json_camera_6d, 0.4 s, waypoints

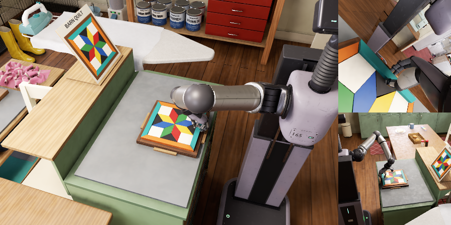R 129 66 1253, -4 67 74, 95 25 -18, 16, tips 13 24 104, 20 53 105, 5 53 105, -8 36 47. Base. Camera 1846, 0 -70 -71
{"arm": {"position": [0.129, 0.066, 1.253], "rotation": [0.304, -0.699, 0.647, 0.952, 0.250, -0.178], "gripper": 0.016, "thumb": [0.013, 0.024, 0.104], "index": [0.020, 0.053, 0.105], "middle": [0.005, 0.053, 0.105], "ring": [-0.008, 0.036, 0.047]}, "base": [0.000, 0.000, 0.000]}

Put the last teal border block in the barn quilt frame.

{"arm": {"position": [0.131, 0.069, 1.255], "rotation": [0.308, -0.698, 0.647, 0.933, 0.354, -0.062], "gripper": 0.003, "thumb": [0.015, 0.039, 0.099], "index": [0.019, 0.045, 0.103], "middle": [0.005, 0.047, 0.102], "ring": [-0.008, 0.035, 0.048]}, "base": [0.000, 0.000, 0.000]}
